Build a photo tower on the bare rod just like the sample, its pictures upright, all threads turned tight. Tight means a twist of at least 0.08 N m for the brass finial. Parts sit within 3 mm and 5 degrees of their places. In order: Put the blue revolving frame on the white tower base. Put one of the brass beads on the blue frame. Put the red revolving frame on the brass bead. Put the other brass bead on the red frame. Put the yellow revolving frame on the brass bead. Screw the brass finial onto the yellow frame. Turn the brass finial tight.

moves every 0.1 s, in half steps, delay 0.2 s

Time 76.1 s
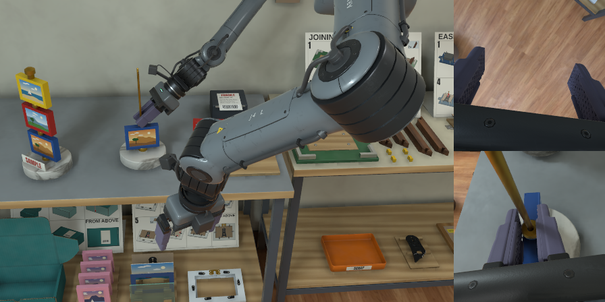C535 R442709580427562471463500593020e538613631 L485683437482594529586500551094e538568376

hold
hold
R502498500
R508494503
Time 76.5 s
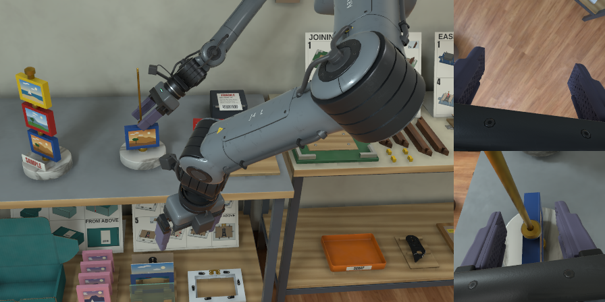C535 R442709580427562471463500593056e538613631 L485683437482594529586500551094e538568376

R519488506
R532478512
R542474517500502498500
R557478526502506498500
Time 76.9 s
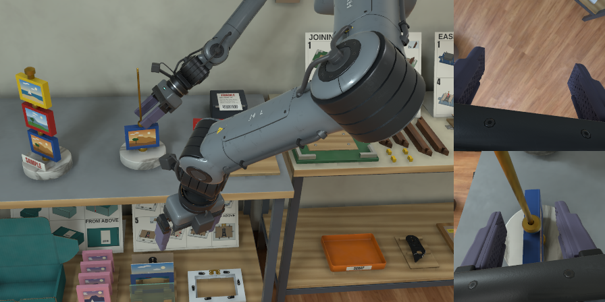C535 R445707581427562471463500593056e540612633 L485683437482594529586500551094e538568376

R570488528502510498500
R580502531501514494500
R586514534501520492500
R591522538501522494500
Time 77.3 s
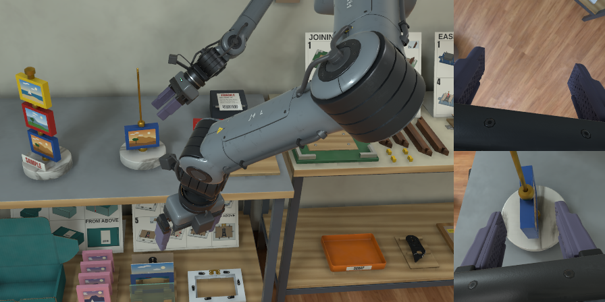C535 R458703587427564476468500595056e548608642 L485683437482594530586500551094e538568376

R593526538501522492500
R593524538501524492500
R587522538501522494500
R580522533501520494500
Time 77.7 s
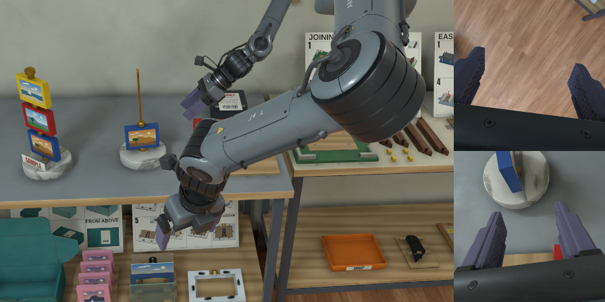C535 R478707595429569488485501599056e560606646 L485683437482594530586500551094e538568376

R563518527501516494500
R542512517502512496500
R525508511
R512504503500502500500
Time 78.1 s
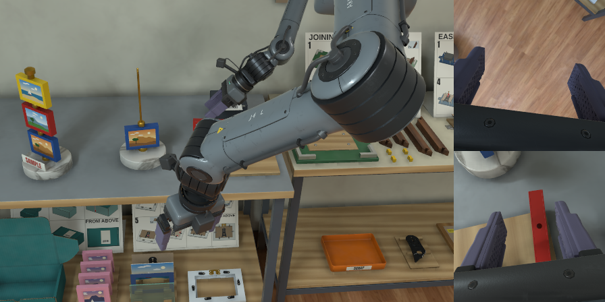C535 R494712602431572499498500600056e568605647 L485683437482594529586500551094e538568376

R502500502
hold
hold
R498508500500500498488
R496520500
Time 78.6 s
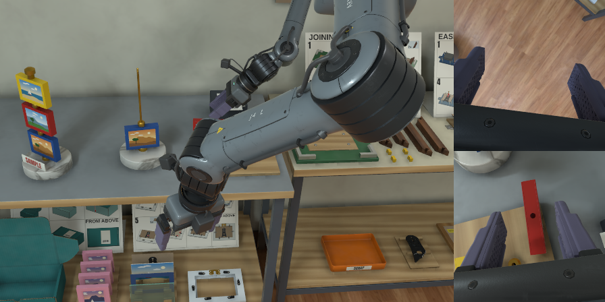C535 R497712603431573500500500600056e569605647 L485683437482594529586500551094e538568376

R494532501
R496540502500502500500
R496540502
R498536500
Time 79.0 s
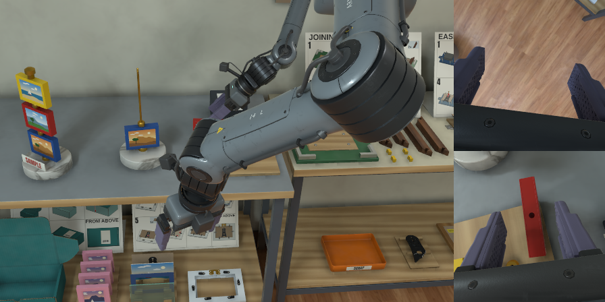C535 R496716603432573500500500600056e568607645 L485683437482594529586500551094e538568376

R498526500500500498500
R500514502
hold
R500502500
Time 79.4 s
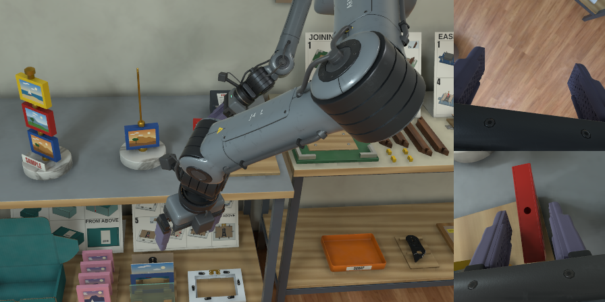C535 R495724604432573501501500600044e567612641 L485683436482594529586500551094e538568376

hold
R500500500
R500498502500500500460
R500500502500500500460
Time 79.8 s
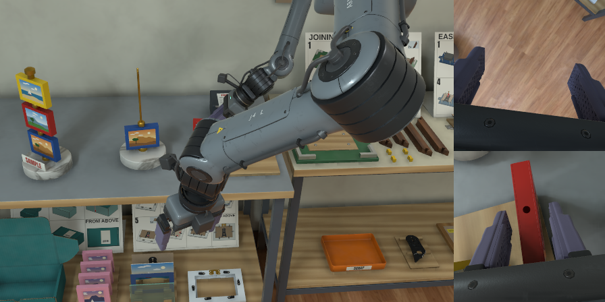C535 R495725604432574501501500600044e567612641 L485683437482594529586500551094e538568376

R500500500500500500460
hold
R500500500500500500466
hold
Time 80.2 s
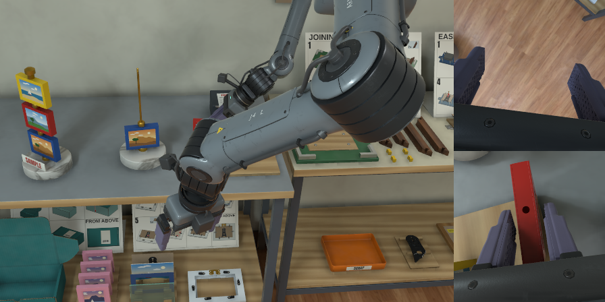C535 R495725604432574501501500600027e567612641 L485683437482594529586500551094e538568376

R500498500
R500492500
R500480500
R499460494
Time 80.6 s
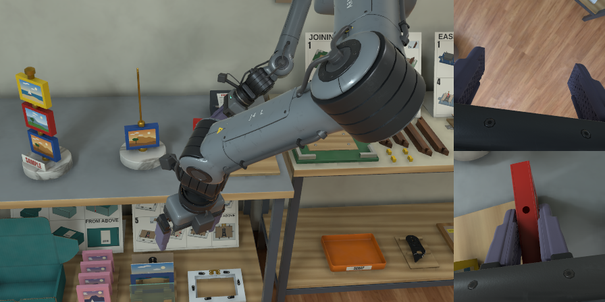C535 R495725604432574501501500600024e567612641 L485683437482594529586500551094e538568376

R498442486500498500500
R497426478500494502500
R497414470500492502500e498458534
R496408462500492500500
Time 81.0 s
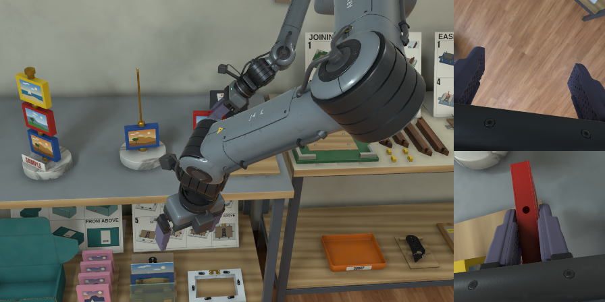C535 R495714602433574500500500600024e568608645 L485683437482594529586500551094e538568376

R493406457500492500500
R491406455500492500500
R485410457500492500500
R468416463500492500500
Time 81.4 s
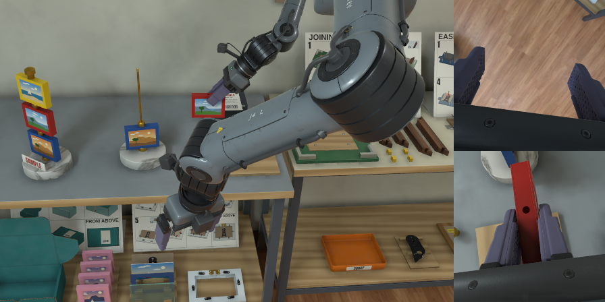C535 R494694593432574496494500600024e568598652 L485683437482594529586500551094e538568376

R452420469500490502500
R439426473498490502500
R429432476498492500500
R423434477500492500500
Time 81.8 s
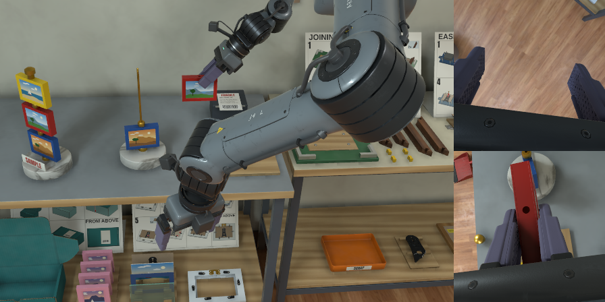C535 R486675585433573492487500599024e566593655 L485683437482594529586500551094e538568376

R423432477500492500500
R425432476500492498500
R425434476500490498500
R431442482500492500500
